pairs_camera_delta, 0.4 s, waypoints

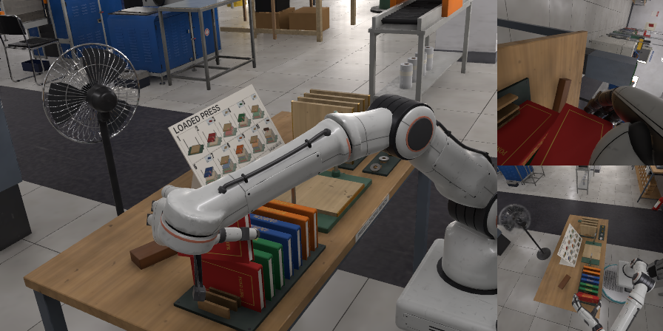R -75 129 1091, 49 11 86, -87 0 50, 136, tips 22 -29 168, 30 162 168, 6 162 169, -17 163 164, -39 151 143. Base. Camera 762, -8 -91 -41

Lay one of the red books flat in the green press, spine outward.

position x=-2 y=-98 z=+4 rotation rx=-16.6 ry=-4.1 rz=-1.2 thumb thumb_x=-3 thumb_y=+30 thumb_z=+8 index index_x=-1 index_y=-20 index_z=+6 middle middle_x=+0 middle_y=-11 middle_z=+3 ring ring_x=+0 ring_y=-4 ring_z=+1 little little_x=+0 little_y=+3 little_z=-2 | base forward=+0 left=+0 turn_left=+0.0
